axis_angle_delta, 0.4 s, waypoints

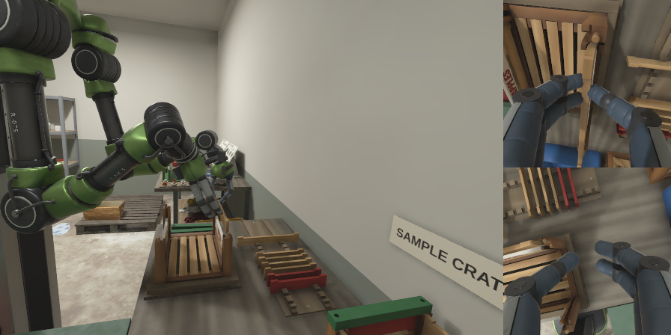R 465 -262 272, 45 -6 -89, -16 -99 -2, 18, tips 0 -18 146, 12 17 146, -12 17 146. L 518 51 185, -11 -19 -98, 99 -2 -11, 2, tips 0 9 144, 12 -10 146, -12 -10 146. Base. Camera 393 -850 490, 26 95 -18, 97 -25 6

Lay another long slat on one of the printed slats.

right position: 0.0 0.0 0.0; rotation: 0.52 -0.86 -0.02 0.1; gripper: 1.8; thumb: 0.0 0.0 -0.1; index: 0.0 0.0 0.0; middle: 0.0 0.0 0.0
left position: -0.1 0.2 -0.9; rotation: -0.84 0.49 -0.21 0.1; gripper: 0.1; thumb: 0.0 -2.5 -1.4; index: 0.0 2.3 -1.2; middle: 0.0 2.5 -1.4
base: 0.0 -0.1 0.0
